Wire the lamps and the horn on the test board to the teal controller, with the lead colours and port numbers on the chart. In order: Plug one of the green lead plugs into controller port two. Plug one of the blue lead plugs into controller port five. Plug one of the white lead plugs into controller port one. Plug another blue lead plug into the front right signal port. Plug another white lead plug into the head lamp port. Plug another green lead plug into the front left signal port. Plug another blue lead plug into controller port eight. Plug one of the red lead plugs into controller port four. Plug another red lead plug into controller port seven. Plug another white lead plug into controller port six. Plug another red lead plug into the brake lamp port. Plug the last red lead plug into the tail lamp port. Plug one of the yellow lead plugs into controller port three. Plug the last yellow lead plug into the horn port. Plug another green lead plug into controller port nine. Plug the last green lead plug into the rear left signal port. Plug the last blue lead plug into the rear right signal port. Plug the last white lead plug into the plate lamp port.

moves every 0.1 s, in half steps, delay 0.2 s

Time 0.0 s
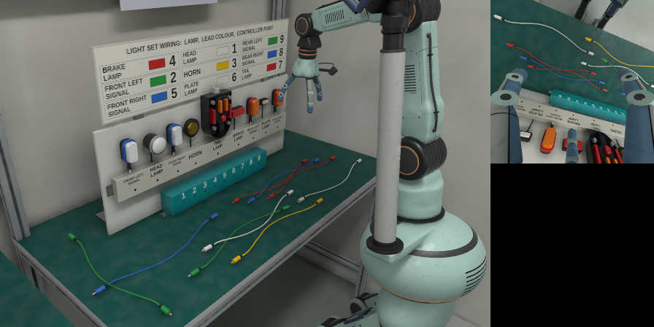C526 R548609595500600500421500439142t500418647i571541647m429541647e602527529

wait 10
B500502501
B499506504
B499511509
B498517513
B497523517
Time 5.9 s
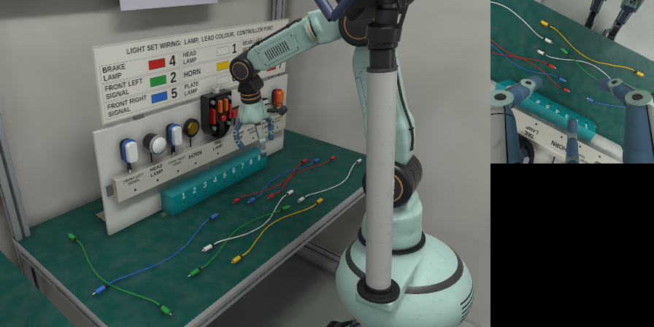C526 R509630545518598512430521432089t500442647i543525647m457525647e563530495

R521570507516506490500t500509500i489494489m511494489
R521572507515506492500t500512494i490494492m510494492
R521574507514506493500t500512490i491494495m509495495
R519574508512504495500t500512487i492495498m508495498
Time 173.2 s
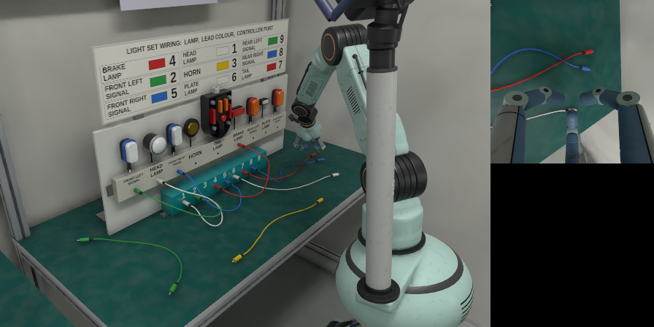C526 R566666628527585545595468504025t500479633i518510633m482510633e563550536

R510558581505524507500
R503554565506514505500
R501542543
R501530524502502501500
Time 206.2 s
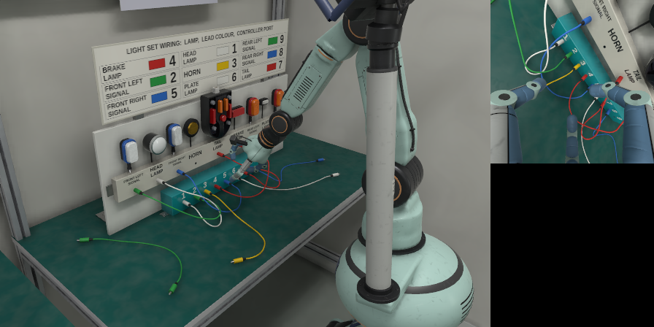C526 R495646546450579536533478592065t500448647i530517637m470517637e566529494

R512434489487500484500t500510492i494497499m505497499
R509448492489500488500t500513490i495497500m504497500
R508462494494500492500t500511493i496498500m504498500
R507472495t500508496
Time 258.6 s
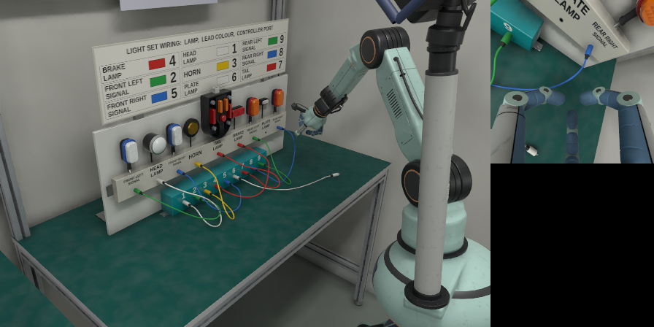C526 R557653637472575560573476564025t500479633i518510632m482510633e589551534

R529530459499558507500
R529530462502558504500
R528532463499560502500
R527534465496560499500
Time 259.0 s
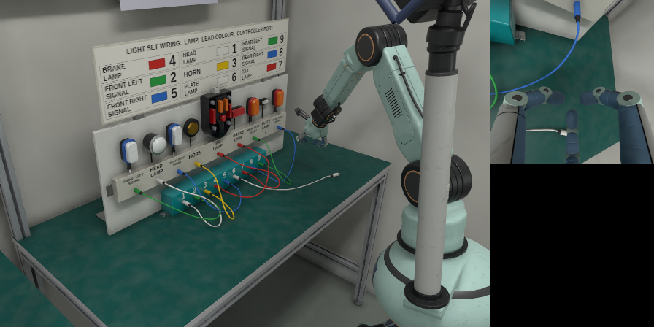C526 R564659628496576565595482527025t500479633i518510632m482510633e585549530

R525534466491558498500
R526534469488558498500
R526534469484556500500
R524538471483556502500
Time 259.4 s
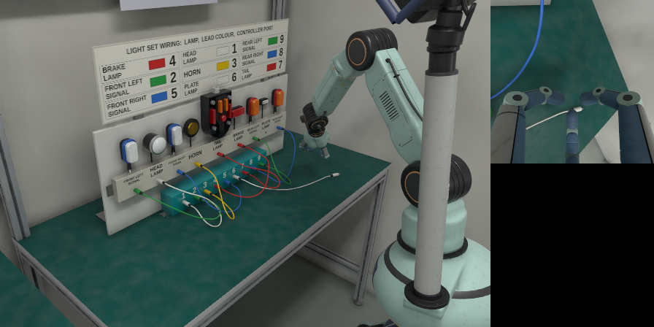C526 R571666620524577559597483483025t500479633i518510632m482510633e579552530

R525542474482552503500
R525544479482542503500
R524544484484532500500
R519538490490518500500
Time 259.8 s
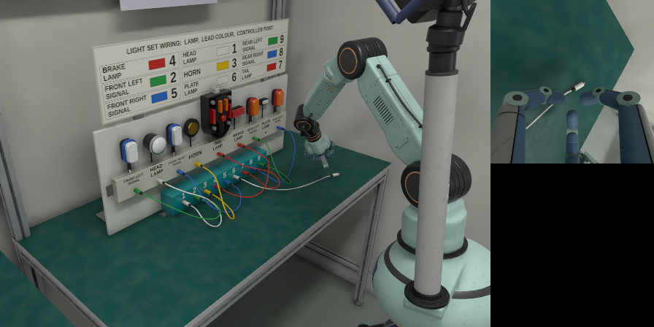C526 R577675613543584535583479448025t500479633i518510632m482510633e575560536

R513530497496506499500
R507516501
R503506500498500499500
hold
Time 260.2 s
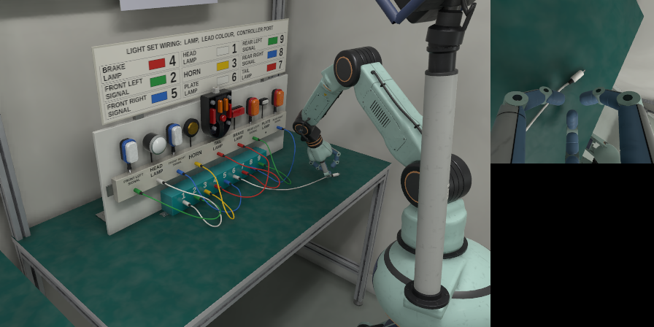C526 R581683610547586521574475437025t500479633i518510632m482510633e575566541

hold
R508504512
R519510524500498500500
R524516528502496501500
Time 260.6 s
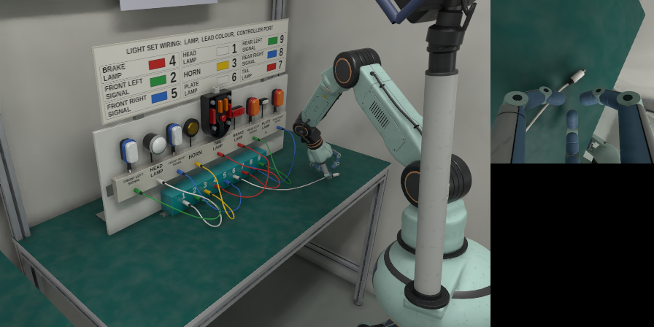C526 R582684610548586520573474437025t500479633i518510632m482510633e575567542

R525522526
R520524519
R513524513500498500500t500505500i496498500m505497499
R505520507
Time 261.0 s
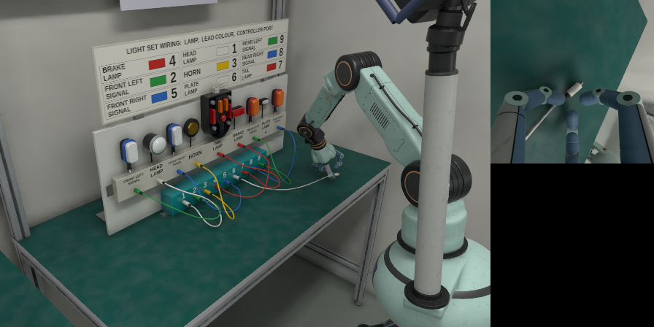C526 R587687615547586521575475438025t500479633i518510632m482510633e577570546

R500512503t500505500i496498500m505497500
R498506499t500504500i496497500m504498500
Rt500504500i498499500m504498500
Rt500504500i501500500m499500500
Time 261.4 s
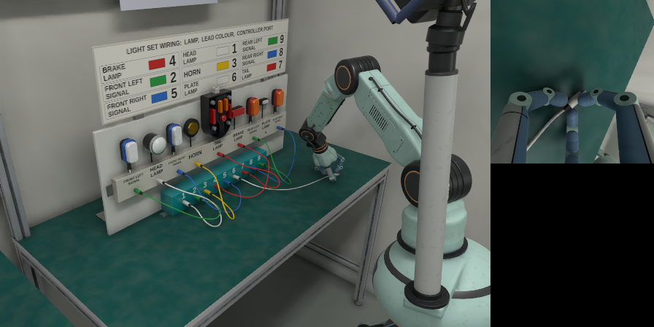C526 R588691617547586522575475439016t500484632i515509632m486508632e577574548

Rt500504500m499501500
Rt500500499i499499500m502499499
Rt500502498i494497498m506496497
R503504500t500501498
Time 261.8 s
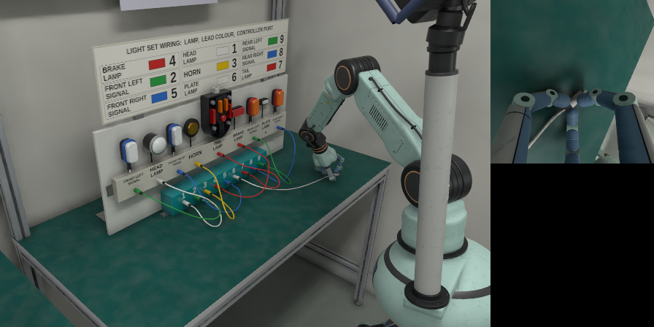C526 R588691617547586522575475439012t500488633i514508632m488507633e577574548

hold
R500500500i498499500
R500490500
R500470500t500502498
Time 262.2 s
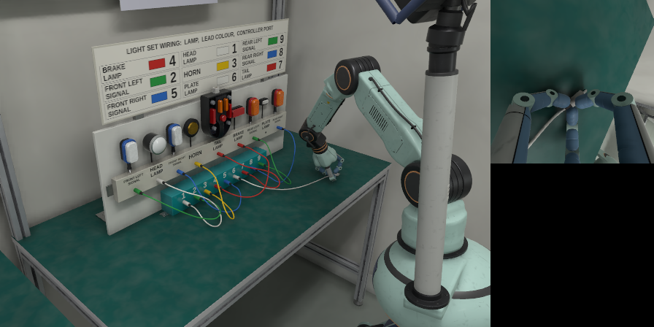C526 R588691617547586522575475439009t500488632i511506630m489506633e577574548

R500456500t500504498i498499499
R500468500t500503499
Rt500504498i497498498m504497497
R500498500
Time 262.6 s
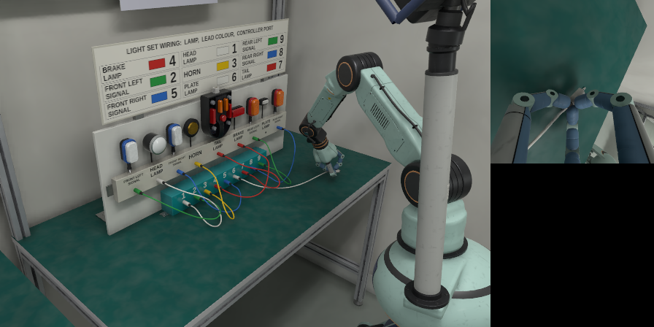C526 R588686617547586522575475439007t500488631i510506630m491506632e578570546

hold
R500498500i499499500m504496497
R496488502503500500500m504496496
R489472504504496501500
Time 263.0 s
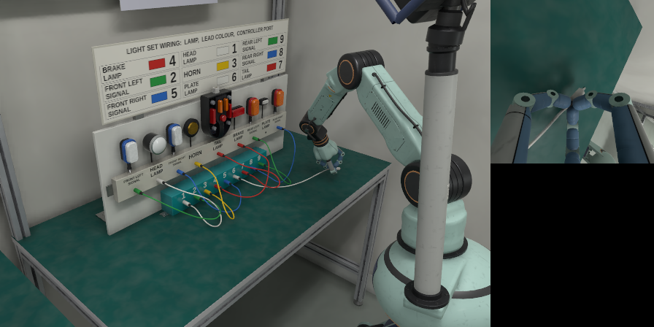C526 R588684617547586522575475439005t500489632i508505629m491506632e578569545

R479458503508484499500
R471450504514470496500
R464448506517458496500
R462452508517450496500
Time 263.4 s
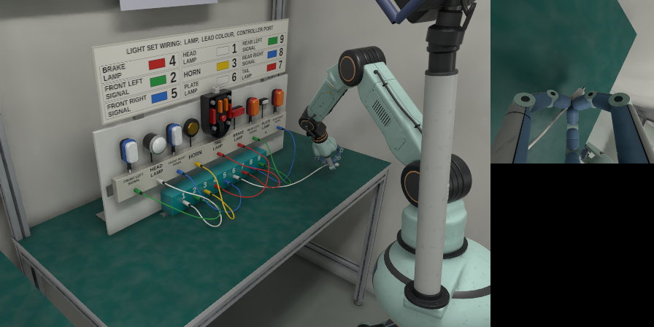C526 R586679618545585527578477442005t500489632i508505629m491506632e578565542

R461456509515444497500m504495496
R458460510513444500500
R458462510510444500500t500505497i499499500m505494495
R459466512507444501500i498499500
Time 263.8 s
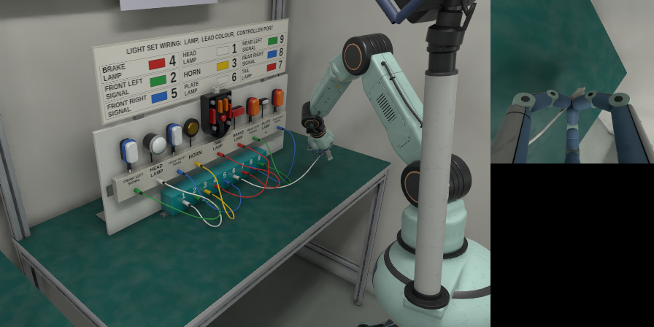C526 R578669620536579549592479467005t500489632i508505629m491506632e579555533

R457468514503442500500t500506496i495498498m509495494
R456472515500442497500
R453476516498442496500t500507496i496498498
R452476517498442496500
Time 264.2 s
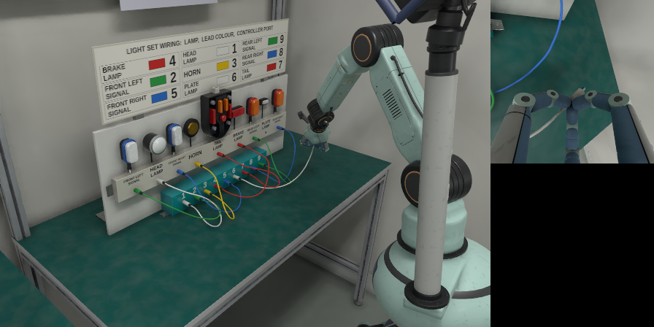C526 R567660623507576565597480513004t500489632i507504629m491505632e582548528

R453480519499442494500
R451484522502442494500m509493493
R450488523502442494500
R446492525502442494500
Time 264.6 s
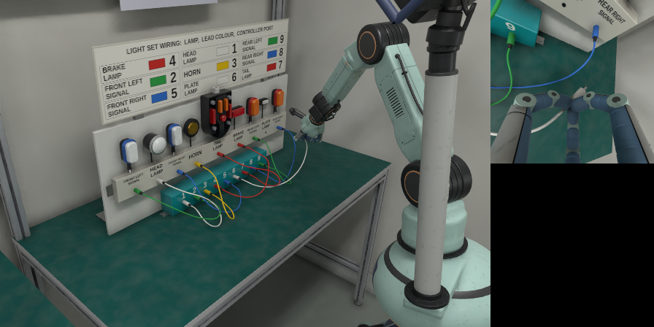C526 R556655627482576562581476553002t500490632i506503628m492506632e585547528

R441498527504444493500
R440504528503450490500
R440512531503460490500
R443518534504472495500t500505497i499499500m506495495
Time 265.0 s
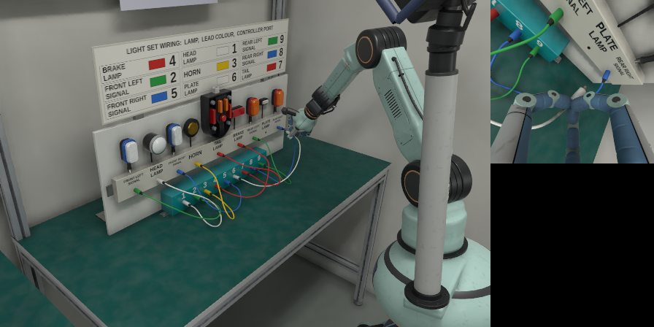C526 R543654631462577551550471582002t500490632i506503628m492506632e586552534

R457520530503486500500m507494495
R472520521503496500500i498499499m508494494
R487512510i498499500m507494495
R497504503502500501500t500505497i499499500
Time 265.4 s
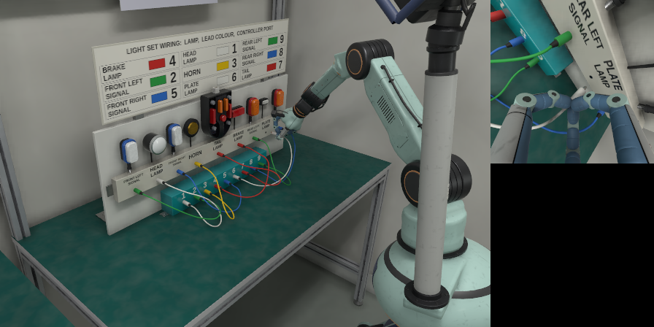C526 R531658638456578543529467590002t500490632i506503629m492506633e582561541

hold
R500500500
hold
hold
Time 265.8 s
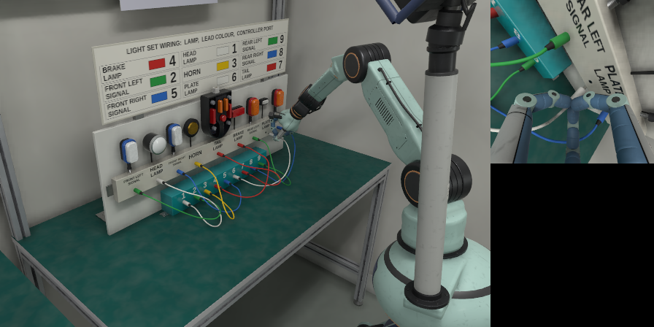C526 R530659639455578544529466590002t500490633i506503629m492506633e581563542

hold
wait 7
R496498502501502498500
R491498505503502497500
R489498507503502497500
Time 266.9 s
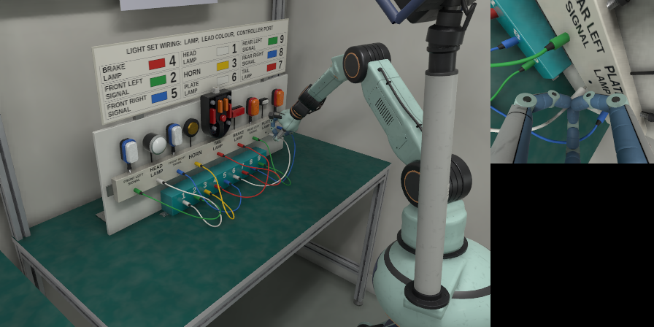C526 R530659639455578544529466589002t500490633i506503629m492506633e581563542

R491500508
R491500508
R492500506
R492498506
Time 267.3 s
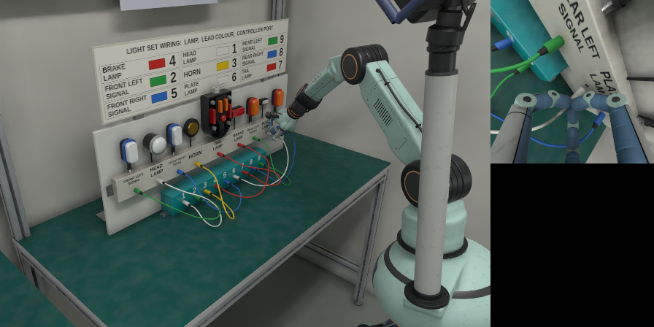C526 R527659641457578546530464589002t500490633i506503629m492506633e580564542

R491498508
R490500510t500507496i497498498m508494493
R488500511i496498498m509493493
R485500511t500508495m510493492
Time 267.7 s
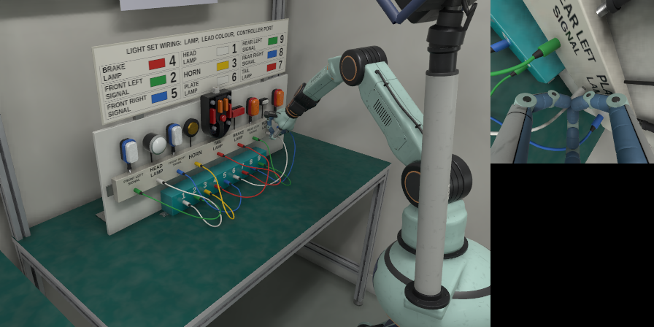C526 R526659642457578545530465589002t500490633i506503629m492506633e579566543

R484502513
R487502513
R483500514
R499502502500500500500
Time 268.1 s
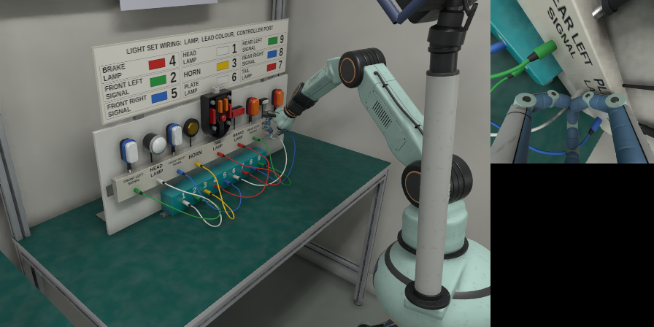C526 R525659643457578545529465589002t500489633i505503629m491506633e579567544

hold
hold
hold
hold
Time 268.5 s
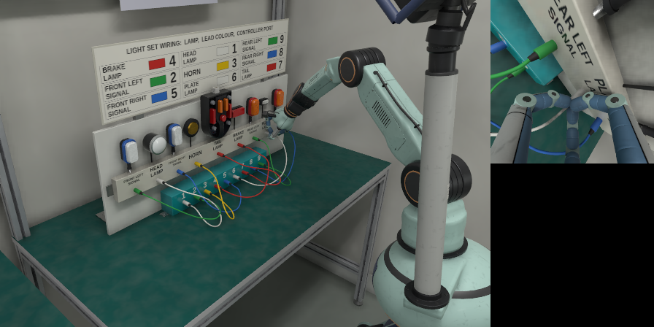C526 R525659643457578545529465589002t500490633i505503629m491506633e579567544

hold
R501498498
R507498495
R507500495t500507496m509493493
Rt500506496i498499499m508494494
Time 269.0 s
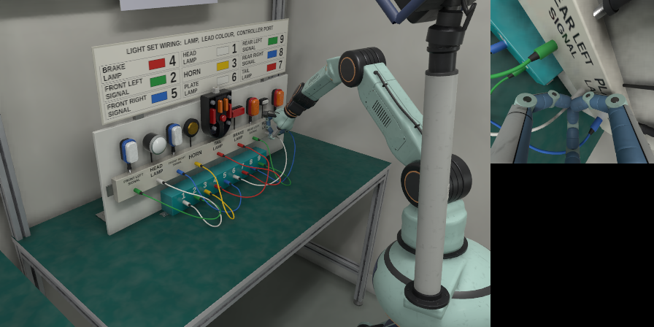C526 R525659643457578545529465589001t500490633i505503629m491506633e579567544

Rt500507496i497498498m509493493
Rt500508495i496497497m510492492
Ri495497497
R505500497t500503496i499499499m505494494
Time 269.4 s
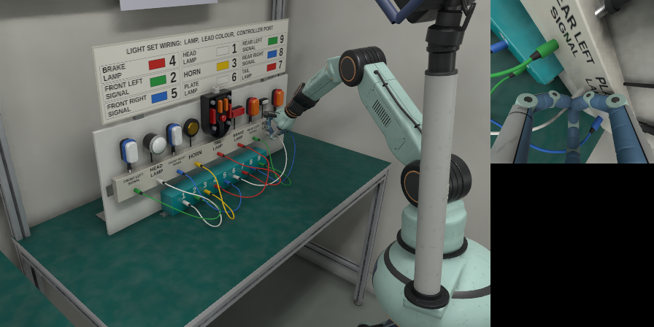C526 R526659642457578545529465589001t500491633i506504630m492507634e579566543

R508500494t500494499i506503501m496499497
R510498490t500488501i511506503m490503499
R512496489t500488502i511507503m489504500
R512496489t500492500
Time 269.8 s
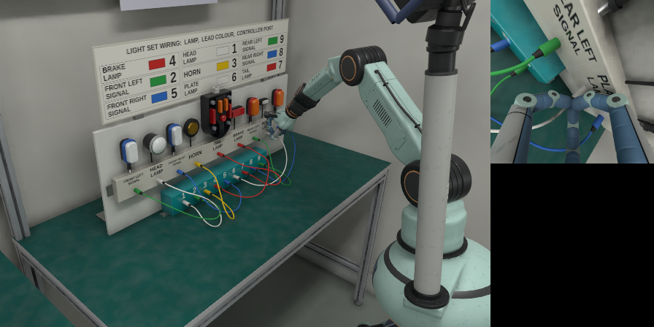C526 R527659642457578545529465589004t500489632i508504630m491506632e579566543

R513494487t500498499
R516484484m499501500
R519468480i501500500
R530448467500502500500
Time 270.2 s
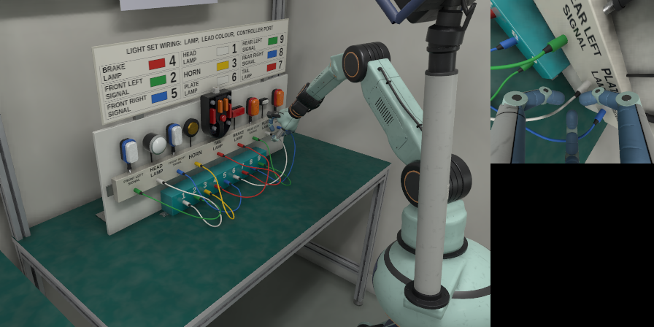C526 R529658639457578545529465589025t500479633i517510633m482510633e580563541

R543434455498502499500
R553426440495500496500
R560426428491500492500t500494500i505503500m495503500
R562430422486498489500t500487503i515509507m485509507
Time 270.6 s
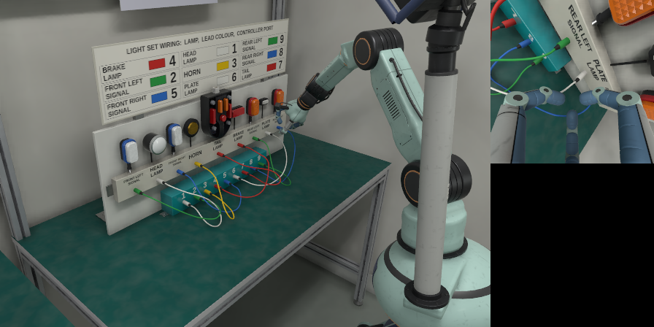C526 R537645631458579545530465589025t500479633i518510633m482510633e585552533

R560440425483498486500t500481511i521512512m479512512
R552450434485500487500t500466513i532518512m469518512
R542460446487500487500t500464510i530517508m470517508
R529472462492500491500t500460504i530517504m470517504
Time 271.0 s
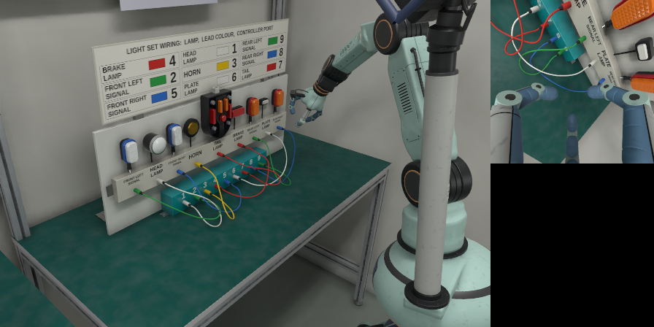C526 R550631614464585538527471592060t500464640i534519642m466520642e592538518

R520482475495500493500i522513500m478513500
R512492489t500485499
hold
hold
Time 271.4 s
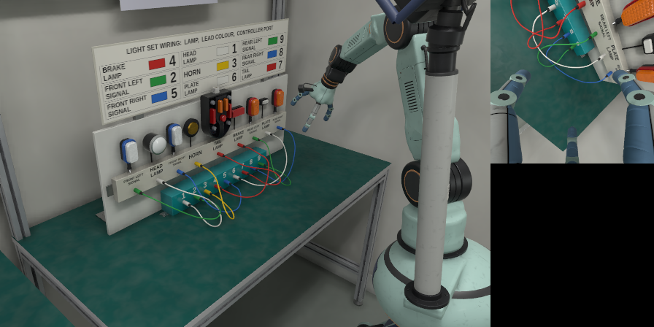C526 R556625606469589534525474593142t500420647i568539647m432539647e595533509

hold
hold
hold
hold
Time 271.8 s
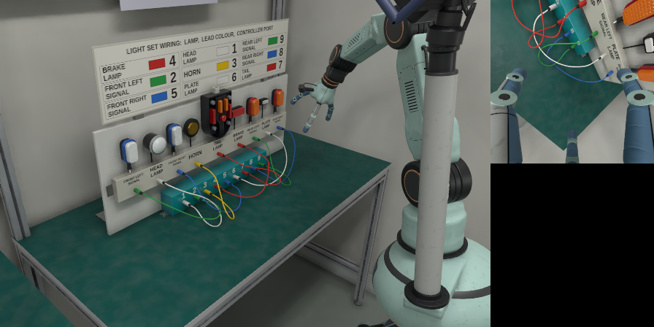C526 R556625606469589533525474593142t500418647i571541647m429541647e595533509

hold
hold
hold
hold
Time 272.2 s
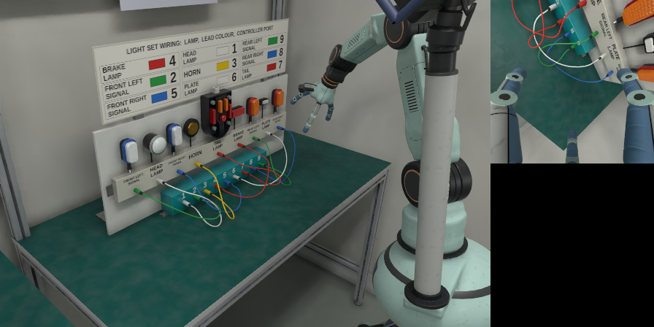C526 R556626606469589533525474593142t500418647i571541647m429541647e595533509

hold
hold
hold
hold
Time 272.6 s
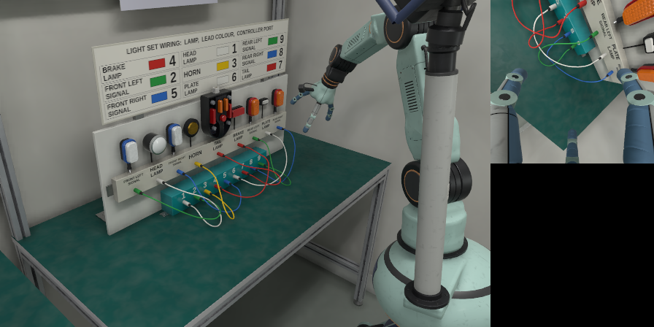C526 R556626606469589533525474593142t500418647i571541647m429541647e595533509

done
